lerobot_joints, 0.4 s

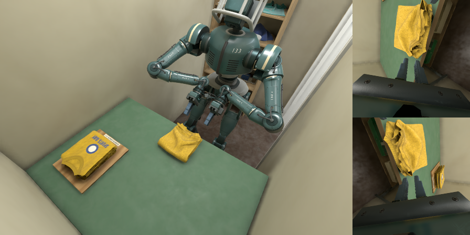R joints 66 23 -111 134 2 -108 20, 362 -55 868, 82 2 -57, 57 1 82, 18. L joints 60 31 -107 138 -3 -105 13, 358 80 867, 80 -3 -59, -59 0 -80, 18. Torso joints 376. Base. Camera 1018 320 1633, -56 -38 -73, -59 81 3
{"right_j1.pos": 65.6, "right_j2.pos": 22.6, "right_j3.pos": -111.1, "right_j4.pos": 133.9, "right_j5.pos": 1.9, "right_j6.pos": -108.2, "right_j7.pos": 19.7, "right_grip.pos": 16, "left_j1.pos": 59.6, "left_j2.pos": 30.8, "left_j3.pos": -106.6, "left_j4.pos": 137.9, "left_j5.pos": -3.1, "left_j6.pos": -104.9, "left_j7.pos": 13.3, "left_grip.pos": 16, "t1.pos": 375.9, "forward.pos": 0.0, "left.pos": 0.0, "turn_left.pos": 0.0}

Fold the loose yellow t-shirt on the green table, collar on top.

{"right_j1.pos": 67.7, "right_j2.pos": 25.2, "right_j3.pos": -104.7, "right_j4.pos": 132.5, "right_j5.pos": 11.5, "right_j6.pos": -103.1, "right_j7.pos": 16.2, "right_grip.pos": 16, "left_j1.pos": 62.0, "left_j2.pos": 31.9, "left_j3.pos": -100.0, "left_j4.pos": 135.9, "left_j5.pos": 8.0, "left_j6.pos": -100.6, "left_j7.pos": 10.2, "left_grip.pos": 16, "t1.pos": 375.9, "forward.pos": 0.0, "left.pos": 0.0, "turn_left.pos": 0.0}
